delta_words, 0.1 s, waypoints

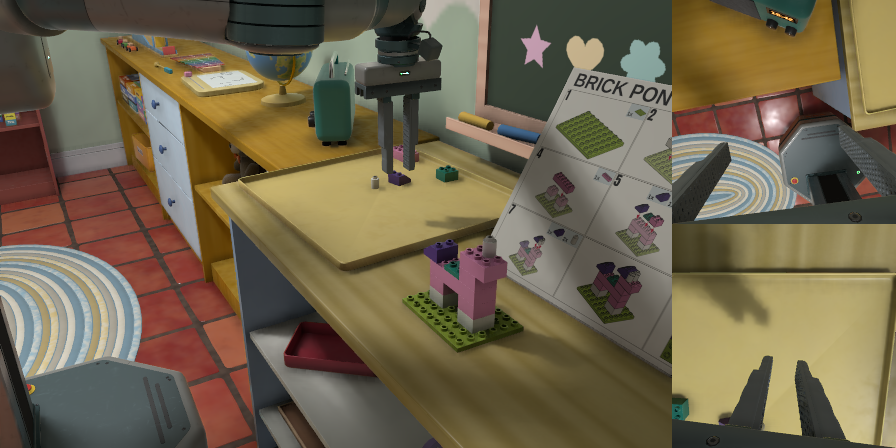R 88 340 996, 0 100 0, -94 0 -34, 27. L -253 125 1428, 0 100 0, 41 0 -91, 128. Base. Camera 442, -2 41 91, 100 5 0

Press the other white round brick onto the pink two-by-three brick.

R left 22 down 24 away 101 tipaway 0 L near 1 tipaway 0 B500500500
